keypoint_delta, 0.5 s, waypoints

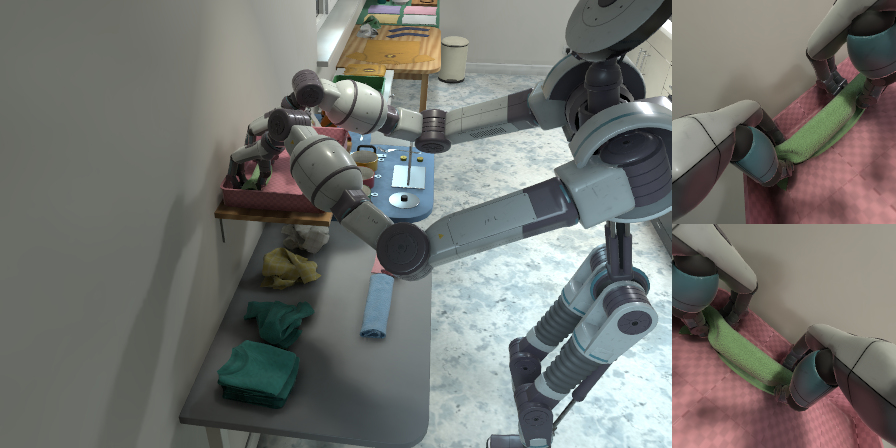R -222 789 1532, -9 100 2, -100 -9 -3, 14, tips 22 41 152, 30 75 154, 6 75 154. L -245 796 1372, -9 100 1, 95 9 -31, 11, tips 22 -42 152, 29 -74 154, 6 -74 154. Base. Camera 1892, -1 56 83, 100 1 0

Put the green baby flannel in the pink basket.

R500508500496500500505501500t500503499i500498499m500499499 L500508500495499502504500499t500497499i500502499m500501500
